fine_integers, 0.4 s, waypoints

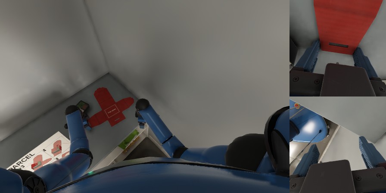R 415 -41 936, 0 0 -100, 97 -25 0, 89. L 472 372 862, 0 0 -100, -90 -44 0, 75. Base. Camera 97 -10 1757, 53 -7 -85, -14 -99 0
41542,-4096,93639,24812,19244,26,8900,47180,37230,86208,-26615,16662,5,7548,0,0,0

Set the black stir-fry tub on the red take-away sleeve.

41646,-4080,93599,24818,19249,7,8900,48823,35753,85972,-24037,20209,36,6963,12,-2,0
